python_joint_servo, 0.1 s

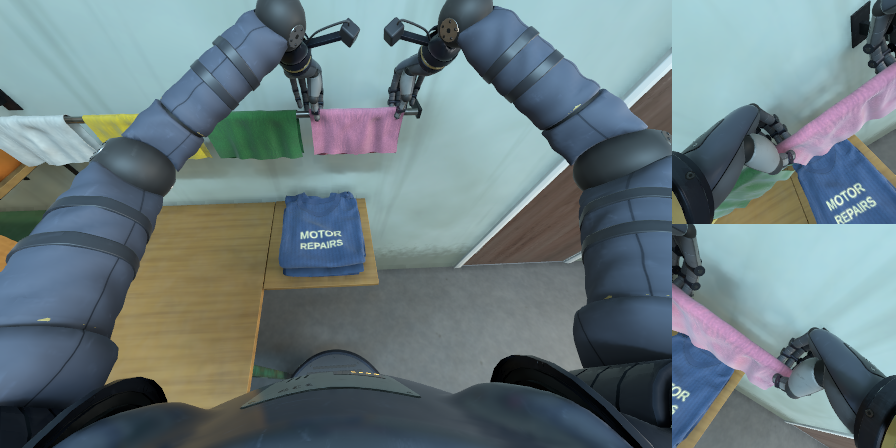R joints 88 37 -68 82 66 -79 38, 668 -181 1266, -1 8 -100, 99 10 0, 17, tips 16 32 124, 21 64 125, 4 64 124, -13 61 122, -28 62 109. L joints 84 13 -60 74 50 -87 47, 668 15 1266, 0 -8 -100, -100 9 -1, 17, tips 15 -31 124, 21 -63 125, 4 -63 125, -12 -59 122, -28 -61 109. Torso joints 853. Base. Head -3 54. Camera 121 -4 1554, 58 -3 -81, -5 -100 0
right.servo_j([1.535, 0.644, -1.181, 1.427, 1.158, -1.371, 0.661])
right.gripper.move(0.017)
right.move_thumb(0.016, 0.032, 0.124)
right.move_index(0.021, 0.064, 0.125)
right.move_middle(0.004, 0.064, 0.124)
right.move_ring(-0.013, 0.061, 0.122)
right.move_little(-0.028, 0.062, 0.109)
left.servo_j([1.466, 0.220, -1.046, 1.290, 0.867, -1.522, 0.824])
left.gripper.move(0.017)
left.move_thumb(0.015, -0.031, 0.124)
left.move_index(0.021, -0.063, 0.125)
left.move_middle(0.004, -0.063, 0.125)
left.move_ring(-0.012, -0.059, 0.122)
left.move_little(-0.028, -0.061, 0.109)
torso.move(0.853)
base.move(0.000, 0.000, 0.000)
head.move(-0.049, 0.951)

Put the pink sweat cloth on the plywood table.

right.servo_j([1.536, 0.638, -1.182, 1.415, 1.158, -1.369, 0.654])
right.gripper.move(0.001)
right.move_thumb(0.017, 0.044, 0.121)
right.move_index(0.020, 0.058, 0.124)
right.move_middle(0.004, 0.062, 0.124)
right.move_ring(-0.013, 0.060, 0.122)
left.servo_j([1.467, 0.217, -1.045, 1.277, 0.868, -1.517, 0.817])
left.gripper.move(0.001)
left.move_thumb(0.016, -0.044, 0.121)
left.move_index(0.021, -0.056, 0.123)
left.move_middle(0.004, -0.060, 0.124)
left.move_ring(-0.012, -0.058, 0.122)
left.move_little(-0.027, -0.060, 0.109)
base.move(0.000, 0.000, 0.001)
head.move(-0.048, 0.951)
